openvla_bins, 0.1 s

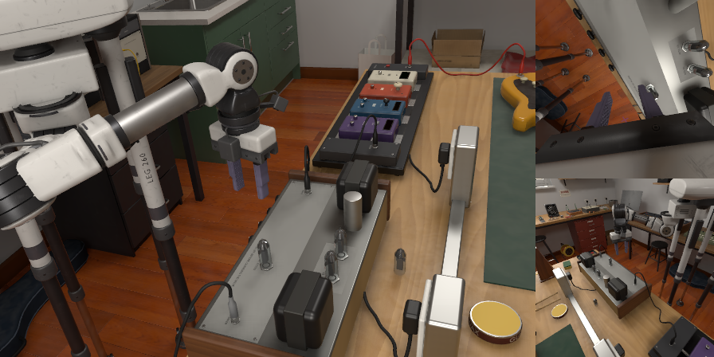R -31 15 884, 11 84 52, 78 25 -57, 46. Camera 683, -11 -85 -52

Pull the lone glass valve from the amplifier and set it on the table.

132 140 115 129 138 133 107
